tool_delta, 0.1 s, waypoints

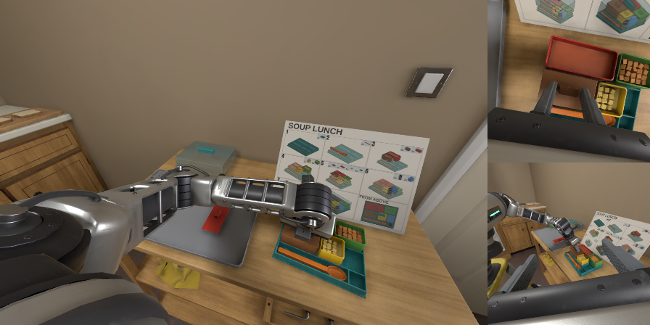R 371 157 -41, -61 15 78, 75 -21 62, 110. L 162 432 310, 18 91 38, 90 0 -43, 41. Base. Head 37 34. Camera 1304, 0 56 83, 100 0 0

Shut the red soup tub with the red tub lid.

R500500500 L508500482500500500500 B500500500 E499500
